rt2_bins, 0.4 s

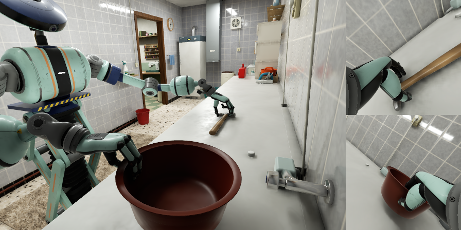R 639 -265 1041, 46 16 -87, 83 28 49, 0, tips 17 37 123, 21 52 125, 3 49 123, -12 49 121. L 695 516 947, 15 1 -99, -99 3 -15, 53, tips 15 -13 125, 24 -81 125, 6 -81 125, -10 -40 66. Camera 904 -585 1305, -42 86 -30, 90 42 -5

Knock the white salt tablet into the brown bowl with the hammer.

0 128 128 128 128 128 128 255 127 127 129 128 128 129 128 127 128 128 128 128 128 128 122 128 128 128 129 128 128 128 128 129 128 128 130 128 128 128 129
